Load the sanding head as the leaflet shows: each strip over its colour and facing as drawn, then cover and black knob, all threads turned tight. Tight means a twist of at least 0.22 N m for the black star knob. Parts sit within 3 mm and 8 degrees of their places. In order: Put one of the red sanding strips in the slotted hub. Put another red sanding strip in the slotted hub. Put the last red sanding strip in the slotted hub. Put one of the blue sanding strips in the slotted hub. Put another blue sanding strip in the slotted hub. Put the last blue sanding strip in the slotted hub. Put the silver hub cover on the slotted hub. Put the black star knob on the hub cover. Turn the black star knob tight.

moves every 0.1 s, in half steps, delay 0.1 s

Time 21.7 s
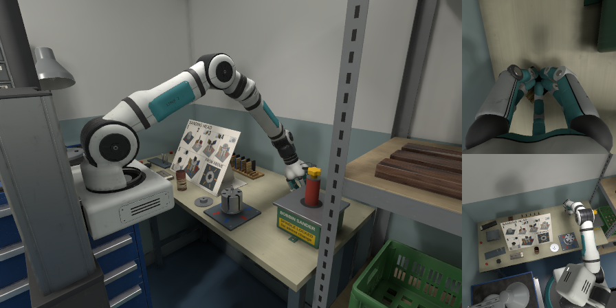C519 R577626481541591488415542530015t500483647i516495647m506512645r492513647l484495647e489503444

R494498496499496514500t500490500i510497500m526544506r485539504l490496500
R494486500501494520500t500489500i511496500m528544502r481538501l489496500
R501484514503484524500t500489500i511496500m515517498r482534498l489496500
R505488524505476524500t500489500i512496500m500490496r484527495l488497500
R505492524505478524500t500489500i512496500m494482497r488510496l488497500
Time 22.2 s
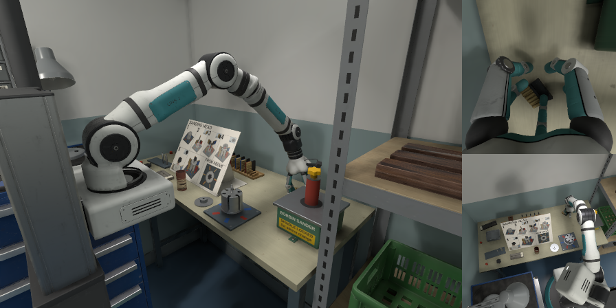C519 R576623484525597493406526521087t500466646i531490646m530548649r473557647l469490646e491504442

R505494518505482524500t500489500i512496500m496488497r499489499l488497500
R504496510503488524500t500490500i510497500m500497498r503481501l490497500
R504498502503496522500r504482501
R502498500503500522500m501501500
R500498498503500520500r501495500
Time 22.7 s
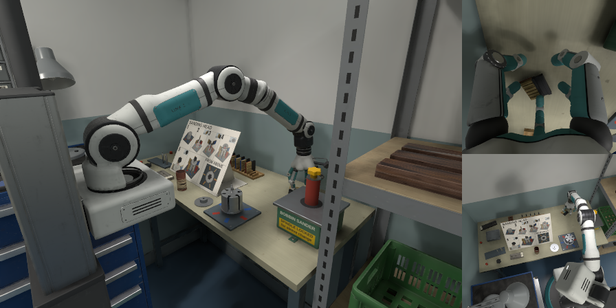C519 R577622487505600498401505513080t500453647i544486647m528538646r471541646l456486646e496513441

R500498498503500512500
R498500498500500506500
hold
hold
R500498498
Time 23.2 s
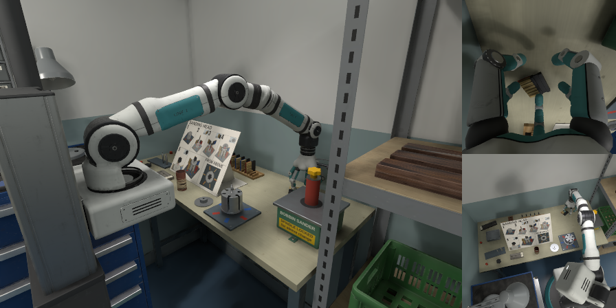C519 R577622487498600498401499513079t500453647i545486647m528538646r472539646l455486646e497517441

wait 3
R492500508502506500500
R485500517502512500500
R481500521502514498500r500499500
R483502519502512498500
R483504519502512498500
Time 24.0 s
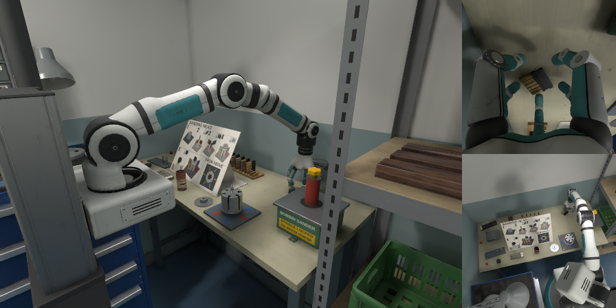C519 R574623491499600500402499521079t500453647i545486647m528538646r472539646l455486646e496516442

R483506521500514500500
R483506521500514500500
R483510519502512498500
R488518511502508498500
R496524502t500502500i498500500m499499500r501499500l501500500
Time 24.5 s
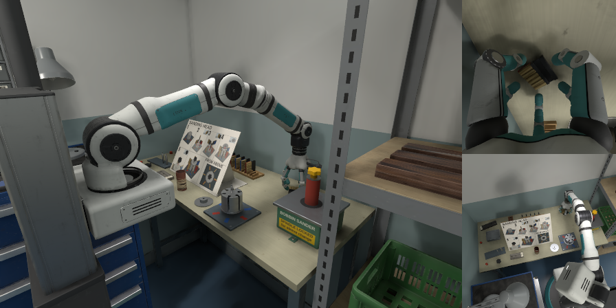C519 R570625496500600500405500532078t500453647i545486647m528538646r472538646l455486646e494516445

R500522498t500505500i495501500m497496500r503496500l505501500
R500512498t500508500i492503500m495493500r505493500l508502500
Rt500510500i490503500m494492500r506492500l510503500
Rt500511500i489504500m494491500r507491500l511503500
Rt500502499i499500499m499498499r501498499l501500499
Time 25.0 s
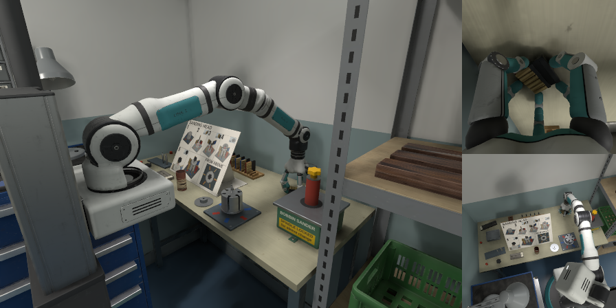C519 R570629497500600500405500532064t500460647i537488647m523533647r476533647l463488647e495518445

Rt500505497i494502497m496493497r505493497l507502497
Rt500510496i488504495m493489495r508488495l512504495
Rt500512496i486505495m492488495r508487495l514504495
Rm494489496
Rm496490497
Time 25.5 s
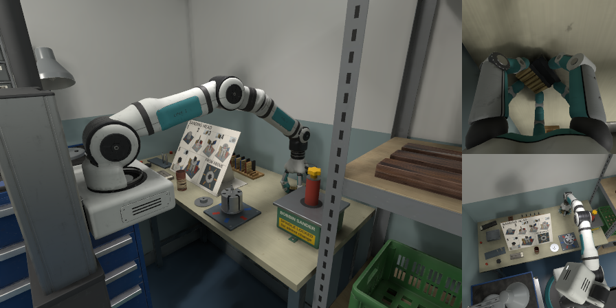C519 R570629497500600500405500532060t500461646i537488646m520530645r478532646l464489646e495519446

Rm497490497r506487495 E501500
E513501
E536502
E567504
E598507
Ri486504495m498489497r505487495 E625509
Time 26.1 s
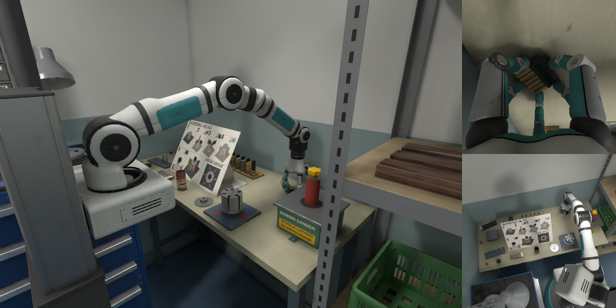C519 R570629497500600500405500532060t500461646i537488646m520530645r478532646l464489646e495518446

E646510
E659510
Ri486504495r504486496l512503496 E665511
E663511
E652510
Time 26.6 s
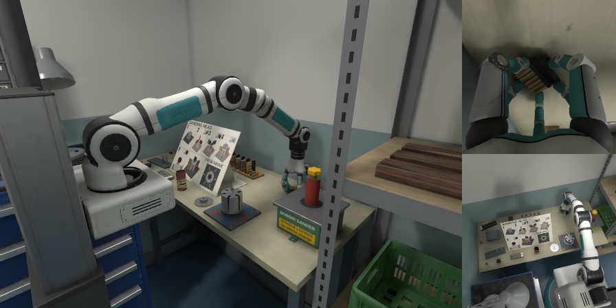C519 R570629497500600500405500532060t500461646i537488646m520530645r478531646l464488646e495518446

E634509
Rm499490497r503486495 E608507
E578505
hold
hold
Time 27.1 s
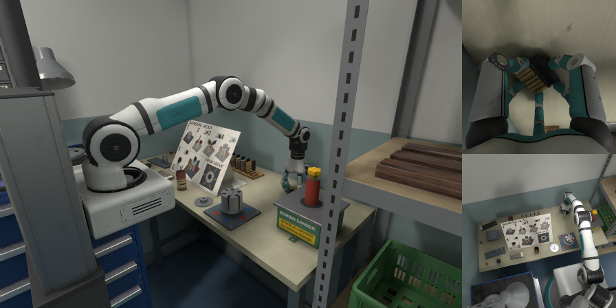C519 R570629497500600500405500532060t500461646i537488646m520530645r478531646l464488646e495519446

Rm500490498r503487496l513503496
hold
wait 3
E499500
E489500
Rm501489498r502486496 E470499
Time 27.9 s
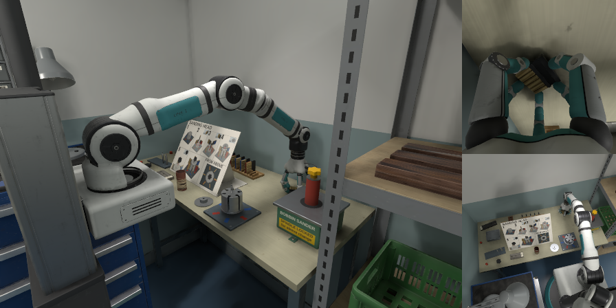C519 R570629497500600500405500532060t500461646i537488646m521530645r478531646l464488646e495519446

E445498
E419496
E394495
E372494
E352493
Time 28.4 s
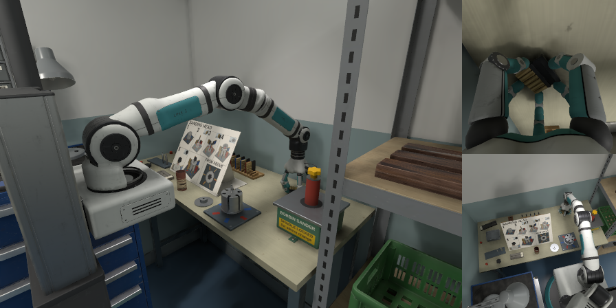C519 R570629497500600500405500532060t500461646i537488646m521530646r478531646l464488646e495519445

E337493
Ri485504495m502490498r501486496 E327492
E321492
E319492
E322492
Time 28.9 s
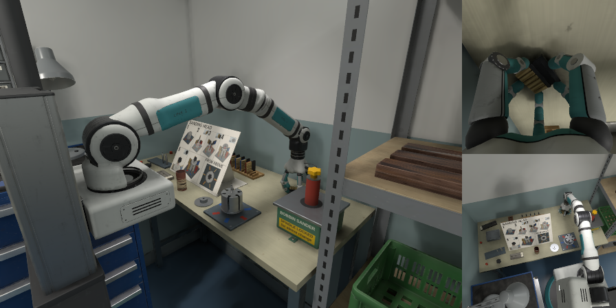C519 R570629497500600500405500532060t500461646i537488646m521530646r477531646l464488646e495519446

E330493
E343493
E360494
E380494
E404496
